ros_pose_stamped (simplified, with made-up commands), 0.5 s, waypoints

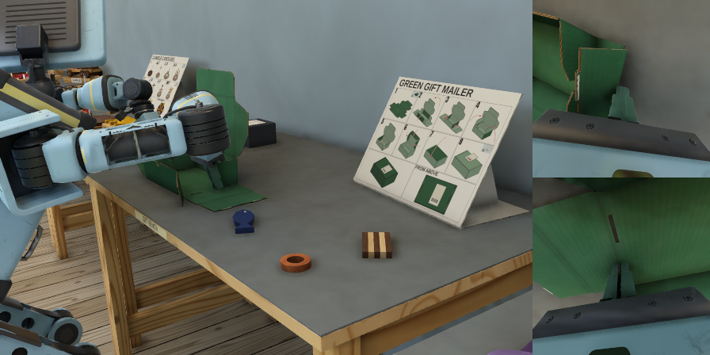R 544 -117 17, 29 1 -96, -1 100 1, 3. L 509 220 48, 1 -38 -93, -2 93 -38, 0. Base. Camera -157 -1509 473, 50 82 -28, 84 -54 -6
right_pose: {position: {x: 0.5443, y: -0.1168, z: 0.0171}, orientation: {x: -0.004, y: 0.989, z: 0.005, w: 0.144}}
right_gripper: {position: 0.0028}
left_pose: {position: {x: 0.5089, y: 0.2196, z: 0.0477}, orientation: {x: -0.009, y: 0.981, z: -0.192, w: 0.004}}
left_gripper: {position: 0.0000}
base: {forward: 0.0000, left: 0.0000, turn_left: 0.000}

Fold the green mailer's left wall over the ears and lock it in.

right_pose: {position: {x: 0.5456, y: -0.1187, z: 0.0023}, orientation: {x: 0.008, y: 0.991, z: 0.005, w: 0.136}}
right_gripper: {position: 0.0000}
left_pose: {position: {x: 0.5094, y: 0.1836, z: 0.0692}, orientation: {x: -0.006, y: 0.957, z: -0.289, w: -0.002}}
left_gripper: {position: 0.0290}
base: {forward: 0.0001, left: -0.0001, turn_left: 0.000}
